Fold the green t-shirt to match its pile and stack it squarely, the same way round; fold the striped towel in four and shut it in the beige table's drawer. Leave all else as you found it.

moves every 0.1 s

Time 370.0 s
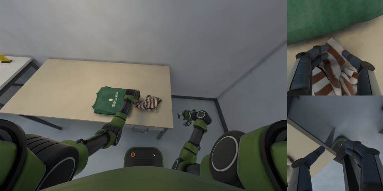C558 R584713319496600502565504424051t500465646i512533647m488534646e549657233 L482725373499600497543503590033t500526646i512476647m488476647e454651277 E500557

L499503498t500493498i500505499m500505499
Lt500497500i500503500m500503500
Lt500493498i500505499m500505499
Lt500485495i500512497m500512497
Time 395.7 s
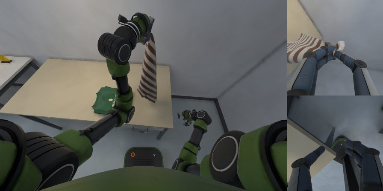C558 R584713319496600502565504424051t500465646i512533647m488534646e549657233 L506558368532547582549418528000t500505642i512493644m488494644e473630302 E500557

hold
hold
hold
hold
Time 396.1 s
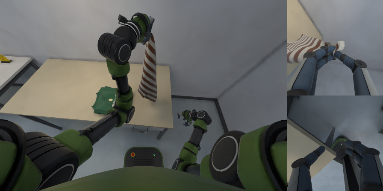C558 R584713319496600502565504424051t500465646i512533647m488534646e549657233 L506558368532547582549418528000t500505642i512493644m488494644e473630302 E500557

hold
hold
hold
hold
B497502500
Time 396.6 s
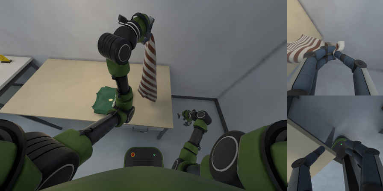C558 R584713319496600502565504424051t500465646i512533647m488534646e549657233 L506558368532547582549418528000t500505642i512493644m488494644e473630302 E500557

B490506500
B479511500
B469517500
B459522500
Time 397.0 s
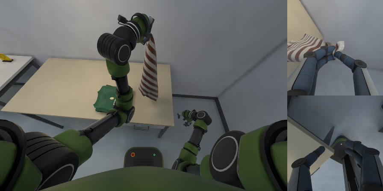C558 R583714317495600501565504424051t500465646i512533647m488534646e548657230 L505558367532548582549418529000t500505642i512493644m488494644e471630300 E500557

B452527500
B445530501
B442532501
B440533500
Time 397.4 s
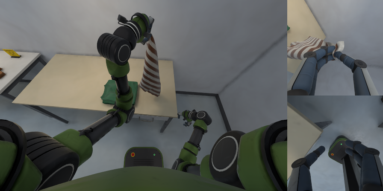C558 R584713319496600502565504424051t500465646i512533647m488534646e549657232 L505558368532547582549418528000t500505642i512493644m488494644e473630302 E500557

B440533500
B442532500
B446529500
B451527500
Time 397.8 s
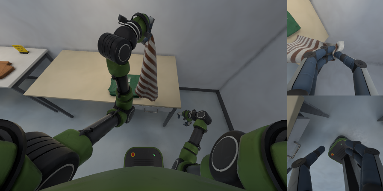C558 R584713319496600502565504424051t500465646i512533647m488534646e550657234 L506558368532547582549418528000t500505642i512493644m488494644e473631303 E500557

B458523500
B467518500
B478512500
B489506500
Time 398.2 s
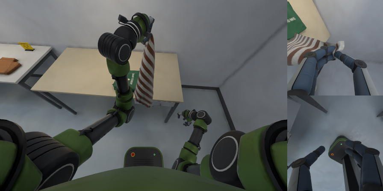C558 R584713320496600502565504424051t500465646i512533647m488534646e550657235 L506557369532547582549418528000t500505642i512493644m488494644e474631304 E500557

hold
hold
hold
hold
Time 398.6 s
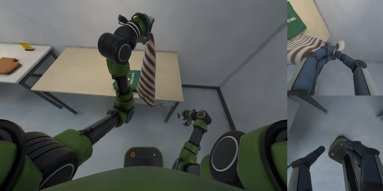C558 R583714319496600502565504424051t500465646i512533647m488534646e549657232 L506558368532548582549418529000t500505642i512493644m488494644e472630302 E500557

hold
hold
hold
hold
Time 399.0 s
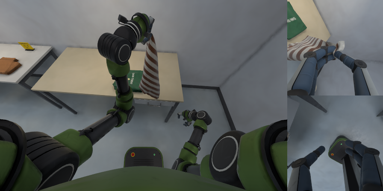C558 R584713319496600502565504424051t500465646i512533647m488534646e549657233 L506558368532547582549418528000t500505642i512493644m488494644e473630303 E500557

hold
hold
hold
hold
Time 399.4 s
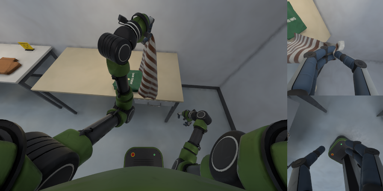C558 R584713319496600502565504424051t500465646i512533647m488534646e549657232 L506558368532547582549418528000t500505642i512493644m488494644e472630302 E500557

hold
hold
hold
hold
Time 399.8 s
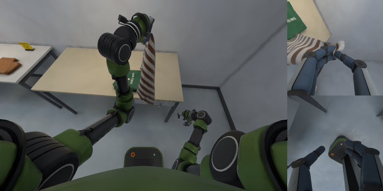C558 R584713319496600502565504424051t500465646i512533647m488534646e549657233 L506558368532547582549418528000t500505642i512493644m488494644e473630303 E500557

hold
hold
hold
hold
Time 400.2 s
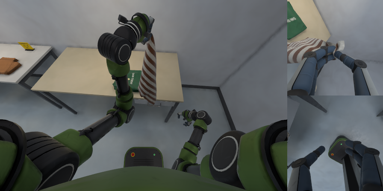C558 R584713319496600502565504424051t500465646i512533647m488534646e549657233 L506558368532547582549418528000t500505642i512493644m488494644e473630302 E500557

hold
hold
hold
hold
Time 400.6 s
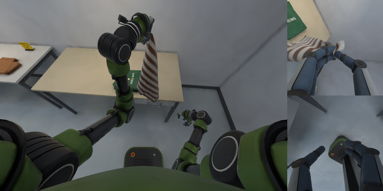C558 R584713319496600502565504424051t500465646i512533647m488534646e549657233 L506558368532547582549418528000t500505642i512493644m488494644e473630302 E500557

hold
hold
hold
hold
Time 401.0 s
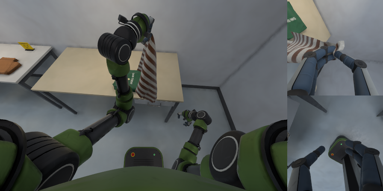C558 R584713319496600502565504424051t500465646i512533647m488534646e549657233 L506558368532547582549418528000t500505642i512493644m488494644e473630303 E500557

hold
hold
hold
hold
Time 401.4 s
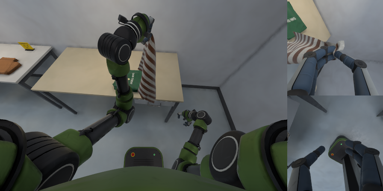C558 R584713319496600502565504424051t500465646i512533647m488534646e549657233 L506558368532547582549418528000t500505642i512493644m488494644e473630302 E500557

hold
hold
hold
hold
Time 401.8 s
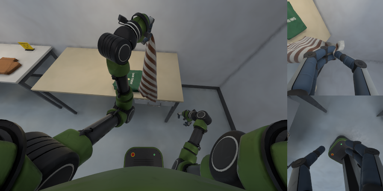C558 R584713319496600502565504424051t500465646i512533647m488534646e549657233 L506558368532547582549418528000t500505642i512493644m488494644e473630302 E500557

hold
hold
hold
hold
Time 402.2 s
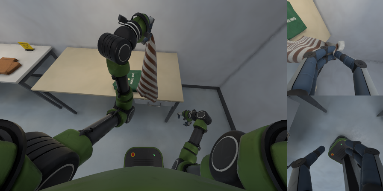C558 R584713319496600502565504424051t500465646i512533647m488534646e549657233 L506558368532547582549418528000t500505642i512493644m488494644e473630302 E500557

hold
hold
hold
hold
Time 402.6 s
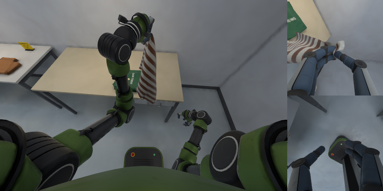C558 R584713319496600502565504424051t500465646i512533647m488534646e549657233 L506558368532547582549418528000t500505642i512493644m488494644e473630302 E500557

hold
hold
hold
hold
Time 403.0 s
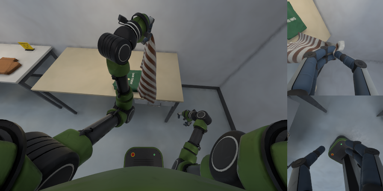C558 R584713319496600502565504424051t500465646i512533647m488534646e549657233 L506558368532547582549418528000t500505642i512493644m488494644e473630302 E500557

hold
hold
hold
hold
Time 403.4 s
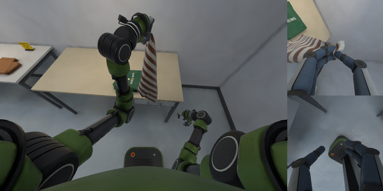C558 R584713319496600502565504424051t500465646i512533647m488534646e549657233 L506558368532547582549418528000t500505642i512493644m488494644e473630302 E500557

hold
hold
hold
hold
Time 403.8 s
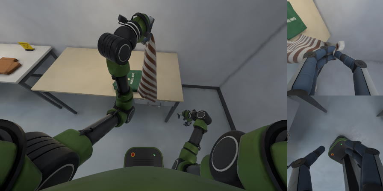C558 R584713319496600502565504424051t500465646i512533647m488534646e549657233 L506558368532547582549418528000t500505642i512493644m488494644e473630302 E500557

hold
hold
hold
hold
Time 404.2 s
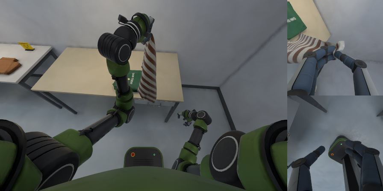C558 R584713319496600502565504424051t500465646i512533647m488534646e549657233 L506558368532547582549418528000t500505642i512493644m488494644e473630302 E500557

hold
hold
hold
hold
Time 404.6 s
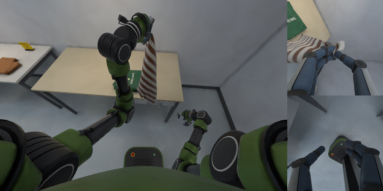C558 R584713319496600502565504424051t500465646i512533647m488534646e549657233 L506558368532547582549418528000t500505642i512493644m488494644e473630302 E500557

hold
hold
hold
hold
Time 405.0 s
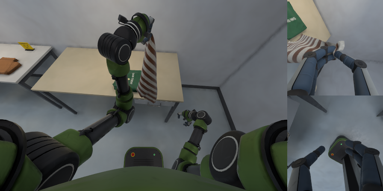C558 R584713319496600502565504424051t500465646i512533647m488534646e549657233 L506558368532547582549418528000t500505642i512493644m488494644e473630302 E500557

hold
hold
hold
hold
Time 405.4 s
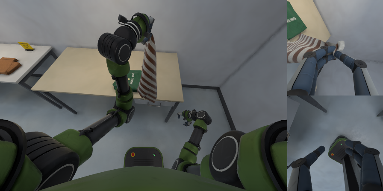C558 R584713319496600502565504424051t500465646i512533647m488534646e549657233 L506558368532547582549418528000t500505642i512493644m488494644e473630302 E500557

hold
hold
hold
hold
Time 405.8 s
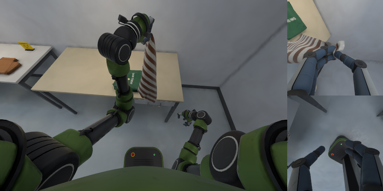C558 R584713319496600502565504424051t500465646i512533647m488534646e549657233 L506558368532547582549418528000t500505642i512493644m488494644e473630302 E500557

hold
hold
hold
hold
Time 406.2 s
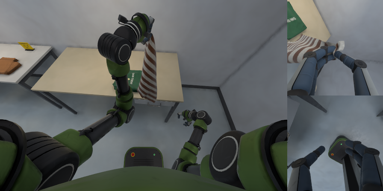C558 R584713319496600502565504424051t500465646i512533647m488534646e549657233 L506558368532547582549418528000t500505642i512493644m488494644e473630302 E500557

hold
hold
hold
hold
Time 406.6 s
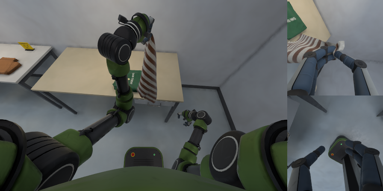C558 R584713319496600502565504424051t500465646i512533647m488534646e549657233 L506558368532547582549418528000t500505642i512493644m488494644e473630302 E500557

hold
hold
hold
hold
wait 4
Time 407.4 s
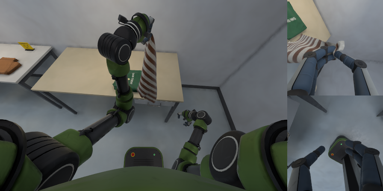C558 R584713319496600502565504424051t500465646i512533647m488534646e549657233 L506558368532547582549418528000t500505642i512493644m488494644e473630302 E500557

hold
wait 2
R495499499502497497500 L492500498500502500500
R491499499503494495500 L486500497500504500500
R488499499505490494500 L478500497500507500500
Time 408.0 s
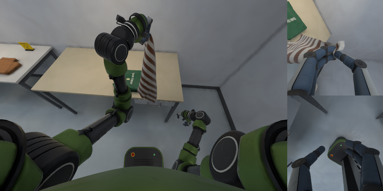C558 R582713319499600504568504427051t500465646i512533647m488534646e548657231 L503558368534547581550418527000t500505642i512493644m488494644e470631303 E500557

R487499499506487496500t500501500i500499500m500499500 L474500496500508500500
R487499499507484497500 L471500496500509500500
R487499499507483498500 L469501496500510500500
R487500499508483497500 L467501496500510500500
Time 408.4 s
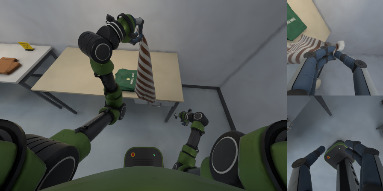C558 R578713319501599511580506440050t500466646i512533647m488533647e547657228 L495558367542547578553418522000t500505642i512493644m488494644e461631306 E500557

R487500500508483497500t500501500 L466501496500511500500
R486501499508483496500 L464501495500512499500
R485500500507482496500 L462502495500513499500
R485501500507482496500i500499500m500499500 L460502495500513500500
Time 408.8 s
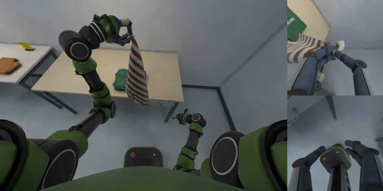C558 R574713320503598520590506458049t500466646i512533647m488533647e546656225 L483559366552547571555418514000t500505642i512493644m488494644e446632307 E500557

R484501502507482495500t500501500 L459501495500513500500
R483502502508482495500t500504499i500497500m500497500 L459501495500513500500
R483502502508481494500t500501500i500499500m500499500 L459501495500513500500
R482502502508481494500m500499500 L459501495500514500500
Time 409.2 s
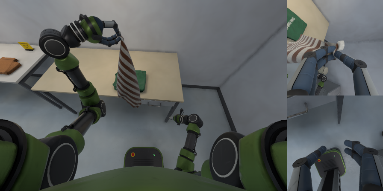C558 R569714321503595530598503478045t500468645i512531647m488531647e547655223 L470560364562547563557418506000t500505642i512493644m488494644e432631306 E500557

R482503503508481493500 L459501495500514500500
R481504504508481492500 L460501495500514500500
R480504505508480491500t500501500 L460502495500513500500
R479505505507480491500i500499500m500499500 L462502495500513500500
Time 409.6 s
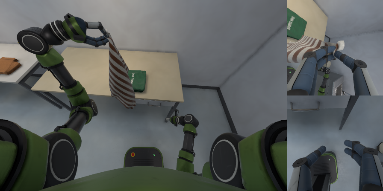C558 R562715323505592539600495501046t500468646i512531647m488531647e548655220 L457561363571547553557418497000t500505642i512493644m488494644e421629305 E500557

R479505506507480491500 L462501496500513500500
R479506507508481490500t500504499i500497499m500497499 L464500496500513500500
R479506508508481490500t500501500i500499500m500499500 L465501496500512500500
R479506508508481489500 L467501495500511500500
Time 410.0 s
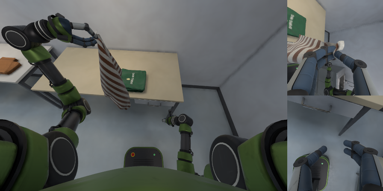C558 R555717325505588548596482521042t500470645i512529646m488530646e551655219 L445561362578547542556418489000t500505642i512493644m488494644e412626304 E500557

R479506509508481488500t500500501 L469501496500510500500
R479507510507481488500i500499500m500499500 L472501496500510500500
R480508511507481488500t500501500i500499500m500499500 L474500497500509500500
R480509511507482487500 L477500497500508501500
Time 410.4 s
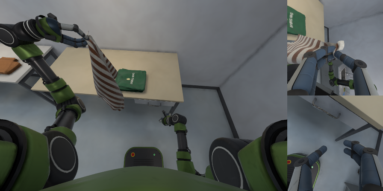C558 R548720329506583556586467539042t500470646i512529646m488529646e555655219 L435562361582547533554417483000t500505642i512493644m488494644e406622304 E500557

R481509512507482487500i500499500m500499500 L480500497500507501500
R481510512507483487500 L487500497
R482510513507483487500t500501500
R483510514507484486500i500499500m500499500
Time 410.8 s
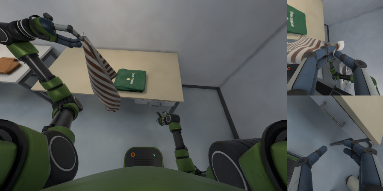C558 R542723334507577564570451551040t500471646i512529646m488529646e558656222 L431562360583547529553418480000t500505642i512493644m488494644e403620305 E500557

R484510515506485486500
R485511515506485486500i500499500m500499500
R486512516506486486500t500501500
R486512516506486486500i500499500m500499500
